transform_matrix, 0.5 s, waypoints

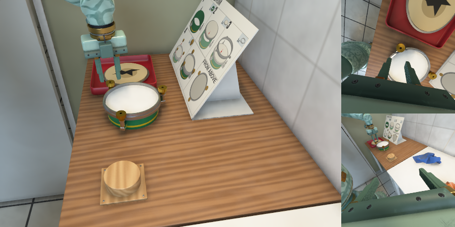R 361 -187 276, 35 81 -47, 94 -34 11, 110. L 385 526 113, 1 1 -100, 94 33 1, 36. Base. Camera 570 -142 504, -1 79 -62, 100 2 0
right matrix: 0.068 0.936 0.346 0.361 0.478 -0.335 0.812 -0.187 0.876 0.110 -0.470 0.276; gripper: 0.110
left matrix: -0.329 0.944 0.007 0.385 0.944 0.328 0.009 0.526 0.006 0.010 -1.000 0.113; gripper: 0.036
base: 0.000 0.000 0.000

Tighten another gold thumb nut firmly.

left matrix: -0.953 0.304 0.007 0.375 0.304 0.952 0.012 0.553 -0.003 0.014 -1.000 0.116
